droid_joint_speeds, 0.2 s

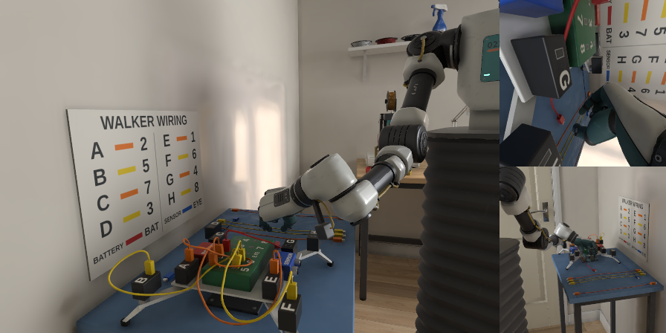R joints 38 -3 42 -58 -87 43, 519 -346 59, -52 -46 -72, 66 -75 0, 9, tips 15 30 124, 15 64 126, 6 44 74, -10 40 66, -21 39 60. Torso joints 399. Base. Camera 1026 111 324, -67 -72 -16, -73 69 -4

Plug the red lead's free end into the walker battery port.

[-0.02, 0.06, -0.36, 0.01, 0.24, 0.29, 0.91, 0.000, 0.000, 0.000, 0.000, 0.000, 0.000, 0.000, 0.000, 0.000, 0.000, 0.000, 0.000, 0.000, 0.000, 0.000, 0.000, 0.000, 0.000, 0.00]
